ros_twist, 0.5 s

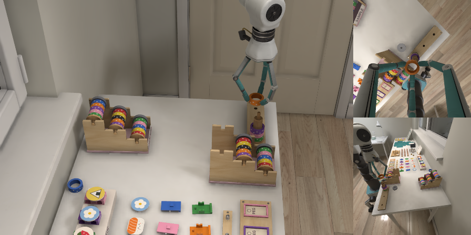R 237 -428 182, 0 0 -100, -100 8 0, 37, tips 0 -26 198, 22 13 199, -20 12 198. Base. Camera 629 727 1115, -10 -76 -64, -99 15 -2

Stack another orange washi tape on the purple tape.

twist: {linear: {x: -0.008, y: 0.000, z: -0.079}, angular: {x: 0.00, y: 0.00, z: 0.00}}
gripper: {position: 0.023}
thumb: {thumb_x: 0.000, thumb_y: 0.000, thumb_z: 0.000}
index: {index_x: 0.001, index_y: -0.003, index_z: 0.000}
middle: {middle_x: 0.000, middle_y: 0.000, middle_z: 0.000}
cmd_vel: {linear: {x: 0.000, y: 0.000}, angular: {z: 0.000}}
